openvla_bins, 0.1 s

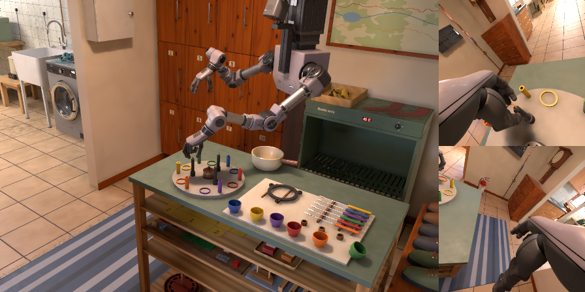R -98 -334 2307, -3 91 41, -91 14 -39, 96, tips 15 -12 123, 26 105 124, 5 106 125, -16 106 122, -40 102 103. L -127 45 1851, -7 90 44, 98 -1 18, 25, tips 15 -27 124, 22 -67 125, 5 -67 125, -11 -40 66, -27 -38 59. Base. Camera 931, 3 -91 -41

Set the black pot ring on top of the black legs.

128 128 128 128 128 128 255 128 128 128 128 128 128 128 128 128 128 128 128 128 128 128 128 118 124 128 128 128 70 128 128 128 128 128 128 128 128 128 128 128 128 128 128 128 128 128 128
